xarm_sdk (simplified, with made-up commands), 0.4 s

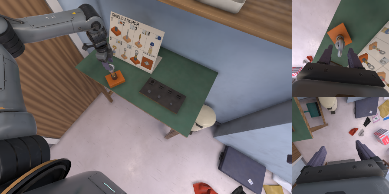R 448 -437 333, 1 1 -100, 1 -100 -1, 94. L 494 490 183, 0 0 -100, 93 37 0, 49. Base. Head 33 66. Camera 210 32 770, 34 22 -91, 54 -84 0
right.set_servo_cartesian([448.3, -437.0, 333.2, -179.3, -0.7, 0.8])
right.set_gripper_position(850)
left.set_servo_cartesian([494.2, 490.4, 183.1, -179.9, -0.1, 111.6])
left.set_gripper_position(447)
base.move(0.0, 0.0, 0.0)
head.move(33.0, 65.8)

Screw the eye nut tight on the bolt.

right.set_servo_cartesian([448.3, -437.0, 332.9, -179.3, -0.7, 0.8])
left.set_servo_cartesian([493.0, 489.4, 208.0, -179.9, -0.1, 111.6])
base.move(0.0, 0.1, 0.0)
